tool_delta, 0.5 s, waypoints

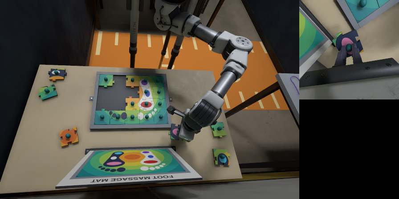R 208 624 157, -1 100 0, 32 0 95, 17. Base. Camera 711, 11 89 43, 99 -12 0

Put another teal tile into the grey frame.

R705529502499500486483 B500500500
